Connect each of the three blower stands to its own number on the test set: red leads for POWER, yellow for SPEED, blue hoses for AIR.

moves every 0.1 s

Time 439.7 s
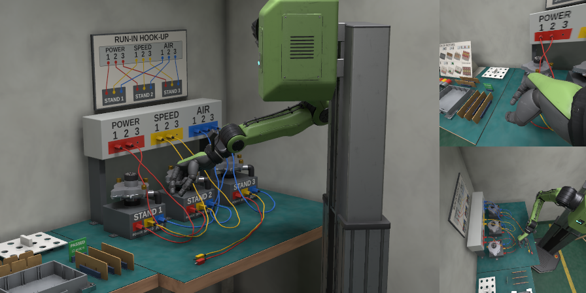C512 R469637730463576447424507564008t515531624i516563625m506544574r490540566e576581761

R536545483497496507500
R535546483498498507500
R534545483500500506500
R531543484501501503500
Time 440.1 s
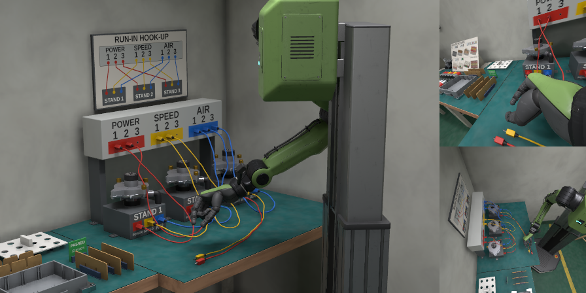C512 R484657723458570442420502560008t515531624i516563625m506544574r490540566e586585742

R525538487501502500500
R518531491
R510523495501501499500
R505516498
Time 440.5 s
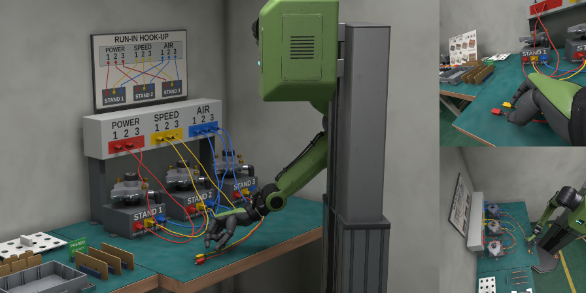C512 R494674717456570444421500562008t515531624i516563625m506544574r490540566e585589732

R502508499500501499500
hold
hold
hold
